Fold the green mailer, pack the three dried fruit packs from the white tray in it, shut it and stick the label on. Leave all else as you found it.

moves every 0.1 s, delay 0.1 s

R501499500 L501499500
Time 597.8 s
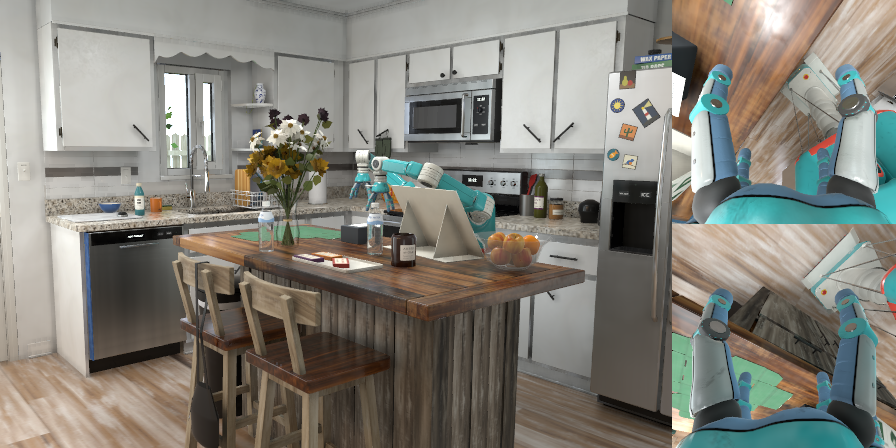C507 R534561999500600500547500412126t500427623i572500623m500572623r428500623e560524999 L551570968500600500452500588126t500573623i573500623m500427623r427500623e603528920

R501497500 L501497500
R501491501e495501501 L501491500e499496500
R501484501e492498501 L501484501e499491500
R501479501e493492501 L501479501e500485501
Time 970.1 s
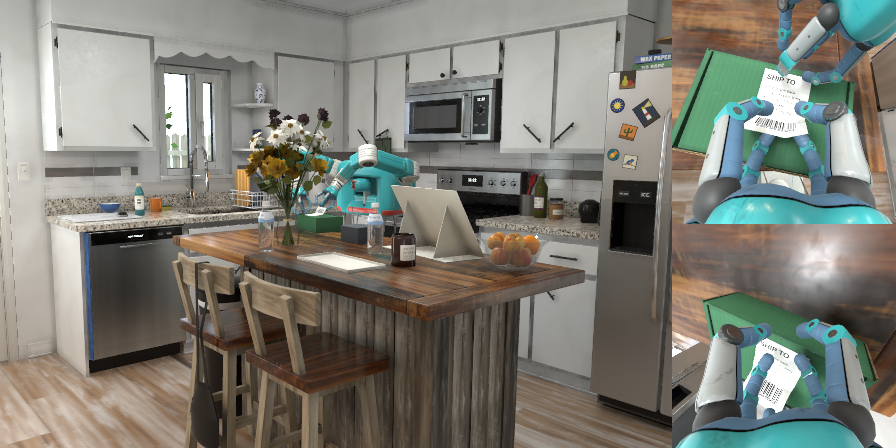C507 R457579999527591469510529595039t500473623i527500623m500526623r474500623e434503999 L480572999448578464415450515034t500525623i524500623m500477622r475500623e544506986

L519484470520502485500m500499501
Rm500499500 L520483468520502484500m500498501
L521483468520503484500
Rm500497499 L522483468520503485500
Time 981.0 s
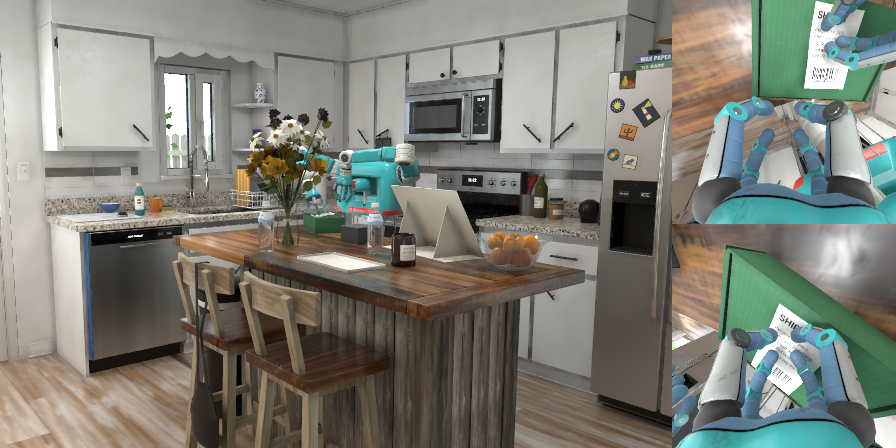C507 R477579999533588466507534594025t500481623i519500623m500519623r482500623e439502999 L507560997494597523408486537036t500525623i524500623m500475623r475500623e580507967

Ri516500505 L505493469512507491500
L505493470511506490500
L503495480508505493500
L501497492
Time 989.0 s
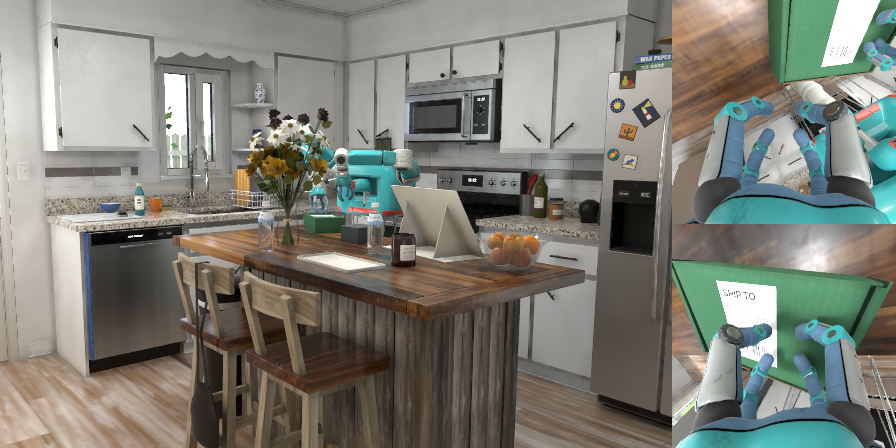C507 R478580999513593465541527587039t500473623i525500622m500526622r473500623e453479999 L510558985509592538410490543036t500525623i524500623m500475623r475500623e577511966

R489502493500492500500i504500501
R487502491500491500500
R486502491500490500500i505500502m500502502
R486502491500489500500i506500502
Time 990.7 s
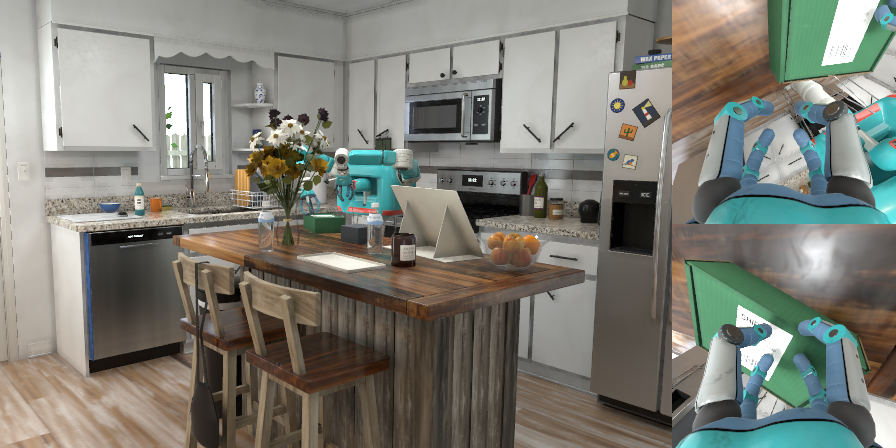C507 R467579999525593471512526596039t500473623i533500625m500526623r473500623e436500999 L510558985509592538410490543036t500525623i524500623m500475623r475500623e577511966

R498504499i494500498m500506503e487528505
R498504499i493500498e488528505
Rm500506503e489531504
R499503500t500495500i502500499m500511502r496500500e491528504
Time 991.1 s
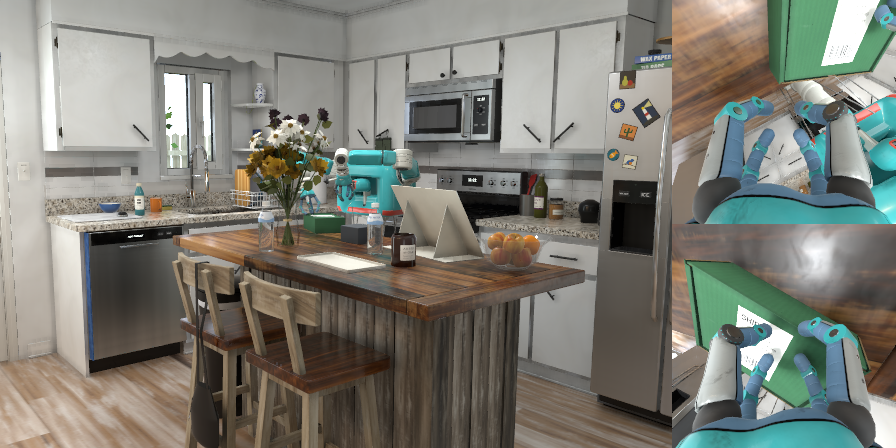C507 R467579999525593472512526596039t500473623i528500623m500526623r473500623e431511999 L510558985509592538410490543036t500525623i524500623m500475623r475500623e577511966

R501495500500500501500t500487500i511500500m500522501r487500500e494519504
R506486502500500502500t500485500i515500500m500528500r484500500
R516485507499503507500i512500500m500526499r487500500
R525489512500507513500t500494500m500505499
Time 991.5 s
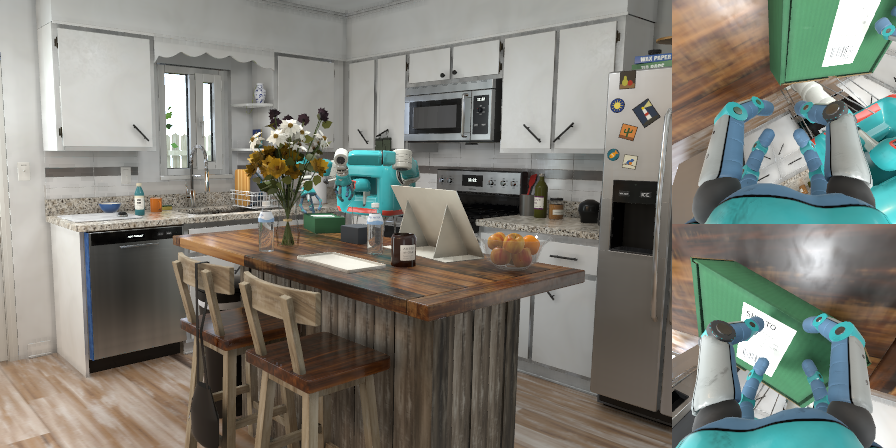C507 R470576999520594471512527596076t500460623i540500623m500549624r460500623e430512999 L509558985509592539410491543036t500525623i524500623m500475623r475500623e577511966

R529493514501508515500m500495499
R528494513501509515500m500490500
R528495513501509516500
R529495513501509516500
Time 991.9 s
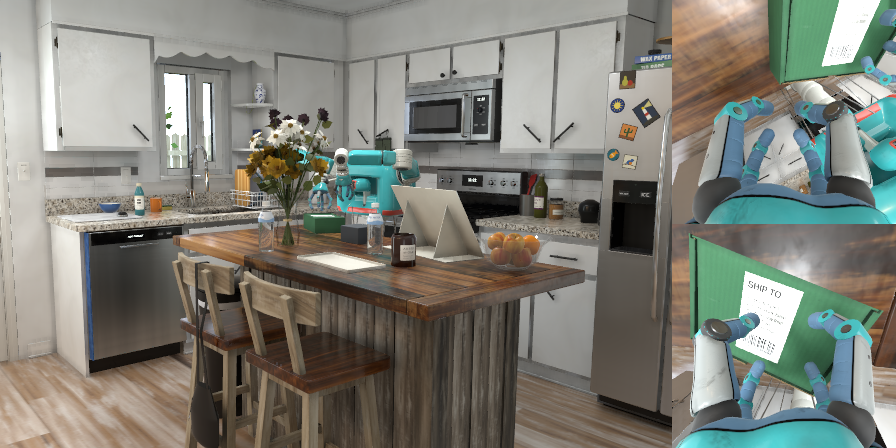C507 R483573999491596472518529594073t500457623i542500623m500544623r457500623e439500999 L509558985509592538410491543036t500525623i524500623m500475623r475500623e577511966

R530494513501509516500
R529494513501508515500
R528496512501508515500
R527498512501508515500e546486473
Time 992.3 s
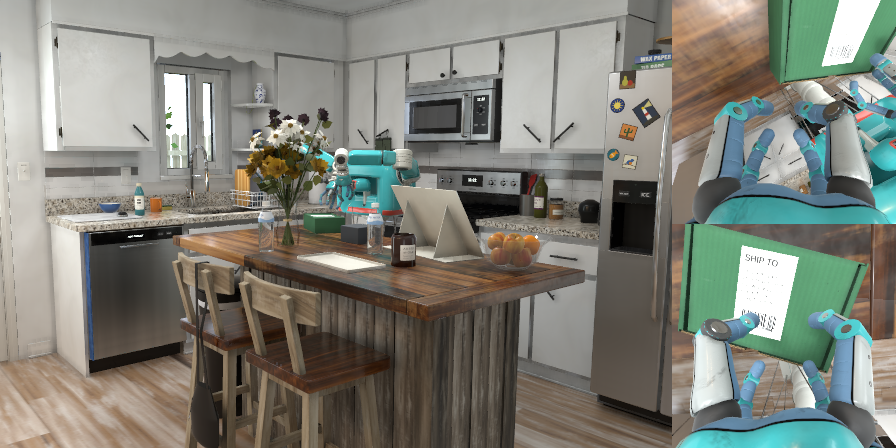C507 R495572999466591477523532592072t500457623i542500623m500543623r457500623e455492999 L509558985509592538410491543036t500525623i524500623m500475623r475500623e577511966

R520507508501506511500
R510516505500504506500
R502520502
R499519501
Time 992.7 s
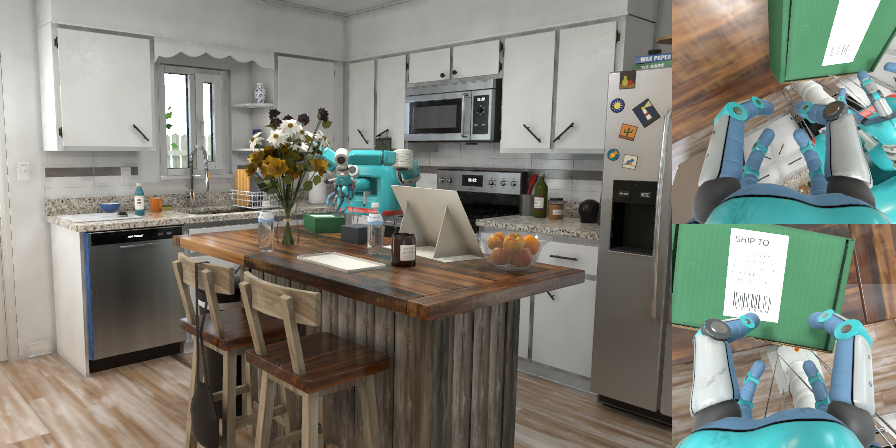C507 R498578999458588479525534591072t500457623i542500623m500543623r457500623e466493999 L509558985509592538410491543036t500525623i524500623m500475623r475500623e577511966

R496514499
R492508498500499500500
R489503498501498500500
R488500499500497500500
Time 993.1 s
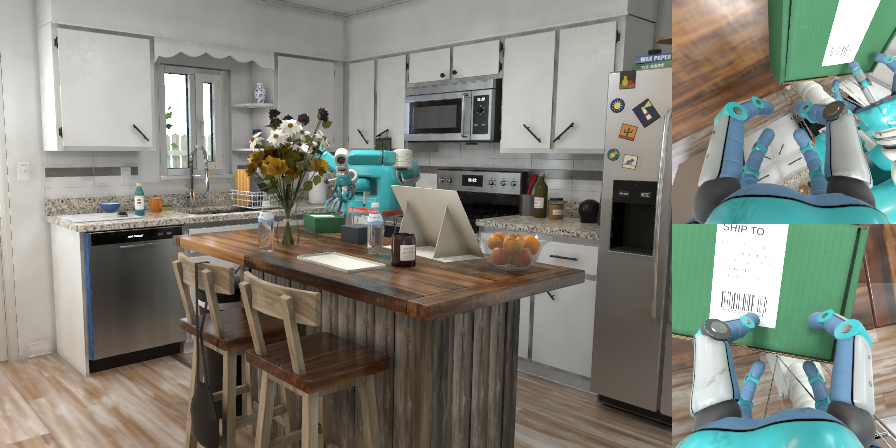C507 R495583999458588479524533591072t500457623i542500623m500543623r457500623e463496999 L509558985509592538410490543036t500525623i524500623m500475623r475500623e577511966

R487498498500496500500
R485499498500495500500
R483499498500495500500
R483499498500495500500
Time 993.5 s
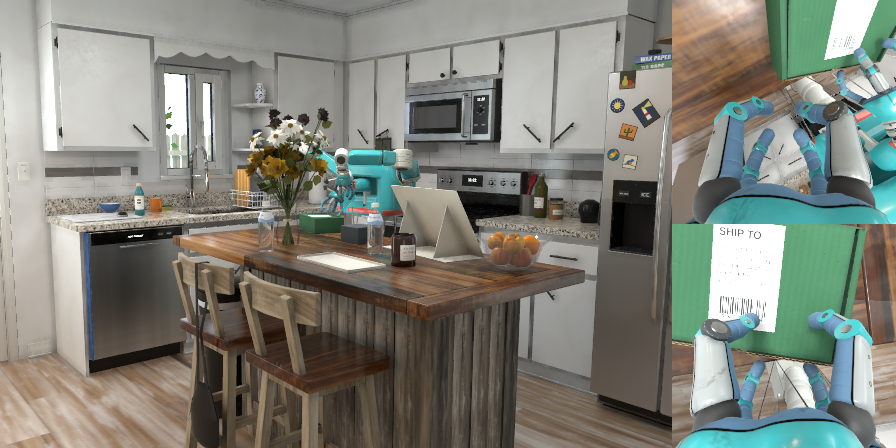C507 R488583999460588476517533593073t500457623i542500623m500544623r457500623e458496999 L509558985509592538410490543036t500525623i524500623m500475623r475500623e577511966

R484498498500495500500
R485498498500495500500
R487499499500496500500m500498499
R489499499500496500500
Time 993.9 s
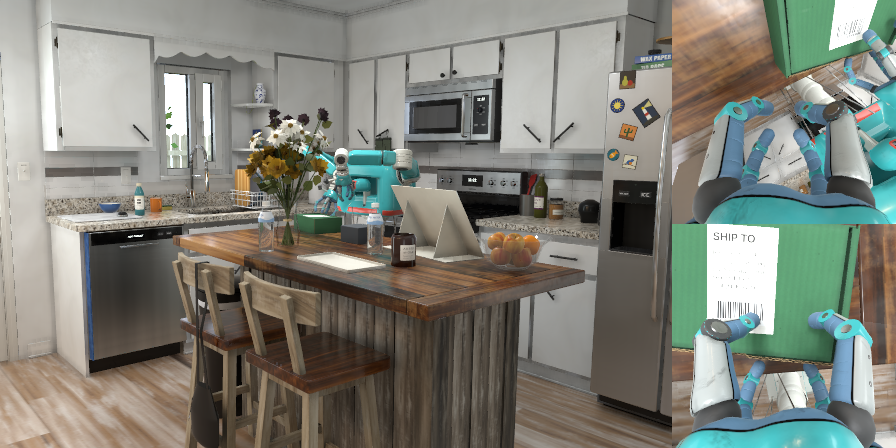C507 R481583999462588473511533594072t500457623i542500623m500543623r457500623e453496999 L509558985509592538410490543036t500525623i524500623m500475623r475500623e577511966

R492499499m500499500
R495499500
R498498500500499500500
hold
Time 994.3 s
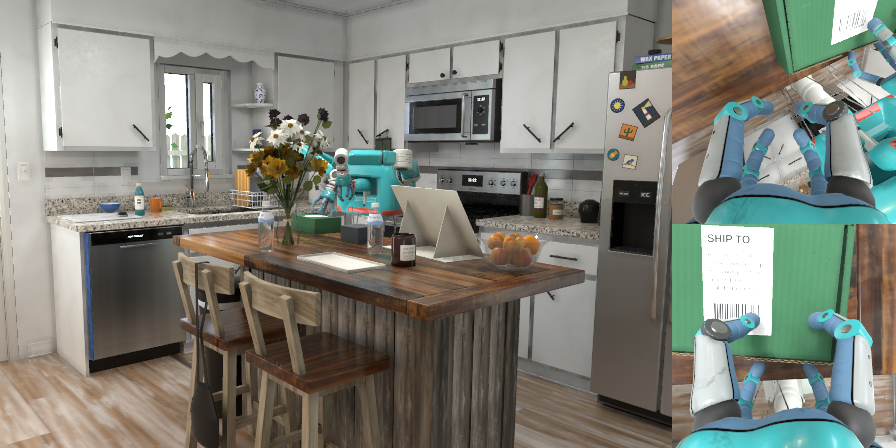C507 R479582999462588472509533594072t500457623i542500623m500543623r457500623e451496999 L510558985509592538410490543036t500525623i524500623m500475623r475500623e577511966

hold
R501499501
R502498501t500496500i504500500m500503500r496500500
R506494504t500491500i509500500m500510500r491500500
R509487508500500498500i509500500e502489505
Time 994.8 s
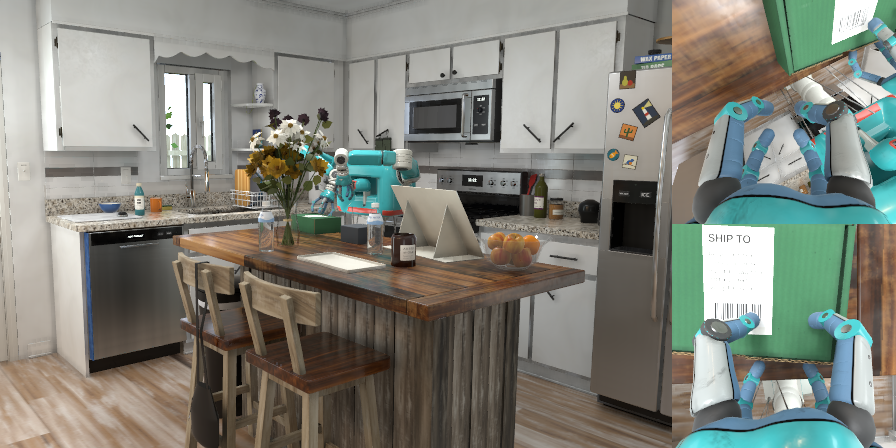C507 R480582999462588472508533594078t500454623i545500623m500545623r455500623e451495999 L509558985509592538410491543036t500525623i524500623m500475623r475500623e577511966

R506476509500499494500m500507500
R499467509500499490500m500502500
R488465512501499487500
R479466516501499486500
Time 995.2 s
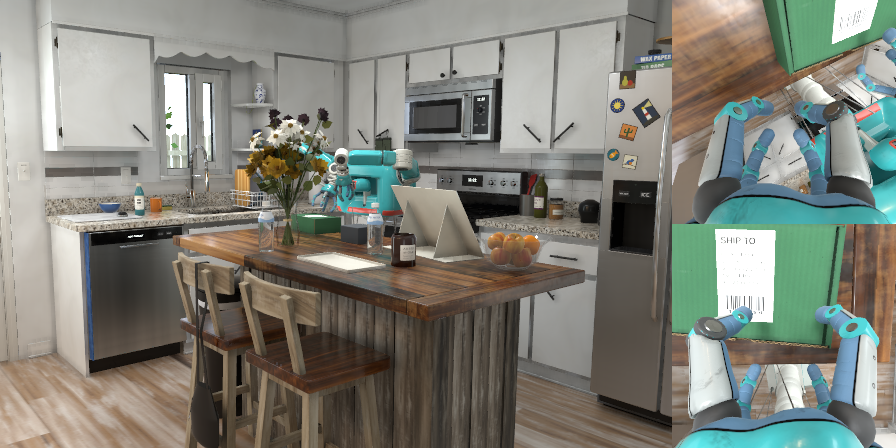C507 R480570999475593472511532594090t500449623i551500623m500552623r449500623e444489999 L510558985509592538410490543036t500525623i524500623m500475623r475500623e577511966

R473469519501499486500
R470471519500499486500
R469472519500498486500
R471473518501498487500
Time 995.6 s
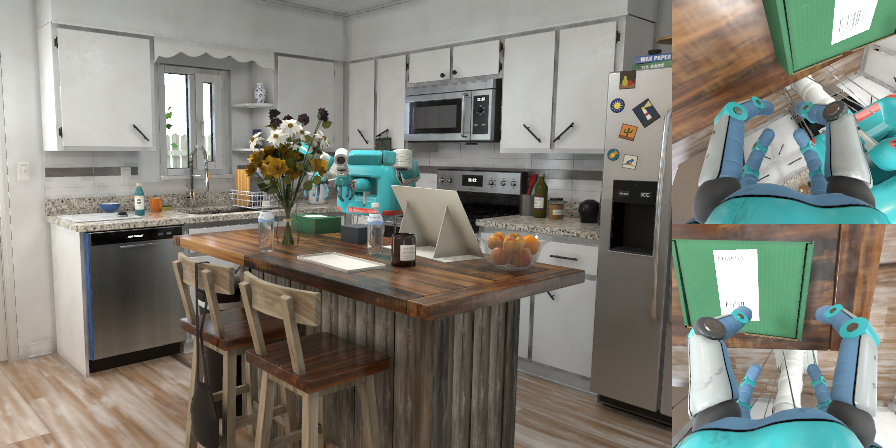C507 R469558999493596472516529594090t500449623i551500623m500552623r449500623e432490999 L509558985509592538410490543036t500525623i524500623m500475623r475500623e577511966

R482482511501499492500
R495493504
R501499500500500500500
hold
